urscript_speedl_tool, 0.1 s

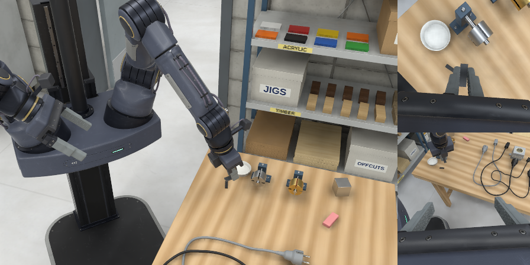R -267 597 775, 74 67 6, 11 -4 -99, 110. L 103 833 919, 29 95 15, 45 0 -89, 13. Camera 904, 0 60 80, 100 0 0

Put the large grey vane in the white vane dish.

speedl(in_tool([0.000, 0.000, 0.000, 0.00, 0.00, 0.00]), a=5) # right
rq_move(0) # right
speedl(in_tool([0.150, -0.156, 0.050, -0.14, -0.02, 0.37]), a=5) # left
rq_move(237) # left
